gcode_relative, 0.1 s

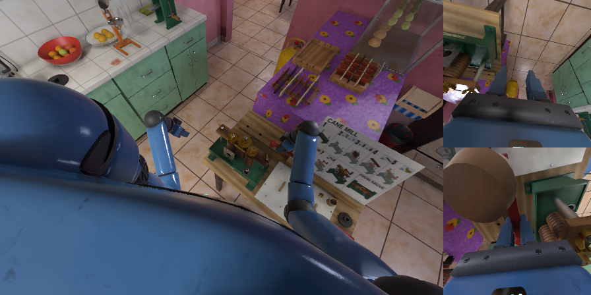R 560 -95 975, 6 19 -98, -97 26 -1, 17. L 421 396 1014, 41 -11 -90, 26 97 0, 41. Base. Camera 88 26 1731, 41 19 -89, 41 -91 0

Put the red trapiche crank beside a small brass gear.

T1 G91 G1 X-3.4 Y14.8 Z17.6 A0.0 B0.0 C0.0 S1.2
